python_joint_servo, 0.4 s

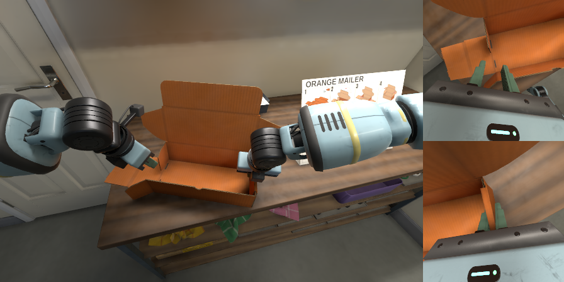R joints 131 25 -123 109 72 -62 97, 520 -121 861, 34 -5 -94, -13 -99 1, 9. L joints 114 53 -87 124 69 -78 40, 494 197 950, 39 -12 -91, -52 -84 -12, 35. Torso joints 409. Base. Camera 194 3 1319, 72 3 -69, 4 -100 0
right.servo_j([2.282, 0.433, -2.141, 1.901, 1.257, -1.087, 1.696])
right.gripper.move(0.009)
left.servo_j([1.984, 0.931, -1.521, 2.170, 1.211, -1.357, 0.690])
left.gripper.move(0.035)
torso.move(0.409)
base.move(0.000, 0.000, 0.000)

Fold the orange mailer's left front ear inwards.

right.servo_j([2.285, 0.418, -2.144, 1.892, 1.268, -1.107, 1.694])
right.gripper.move(0.000)
left.servo_j([2.071, 0.987, -1.542, 2.268, 1.451, -1.477, 0.216])
left.gripper.move(0.043)
torso.move(0.408)
